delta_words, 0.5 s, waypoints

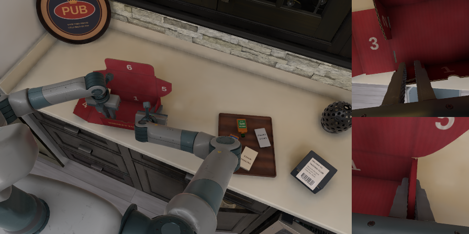R -85 1124 734, 16 58 80, 98 0 -20, 10. L -294 1093 667, 1 100 7, 98 0 -20, 18. Base. Camera 1151, 0 85 52, 100 1 0

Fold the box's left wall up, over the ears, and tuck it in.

R right 2 down 7 away 1 tipaway 2 close 1 L left 57 up 55 away 47 ccw 10 tipright 1 open 40 B500500500
